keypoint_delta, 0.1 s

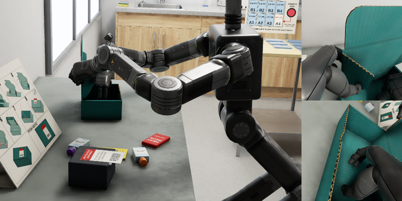R -166 623 1900, 1 100 -1, -14 -1 -99, 53, tips 15 13 124, 24 80 125, 6 81 125, -10 40 66, -21 39 59. L -234 489 1764, -5 73 68, 100 6 0, 37, tips 13 -15 124, 24 -66 126, 6 -67 125, -10 -40 66, -21 -39 59. Base. Camera 1490, 1 30 95, 100 -4 0

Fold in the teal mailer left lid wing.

R500516499503500499505502508t500505501i500501501m500509503r500500500l500501499 L488501503497493507508499503t502499500i500505500m500505500r500500500l501500499 B500500500
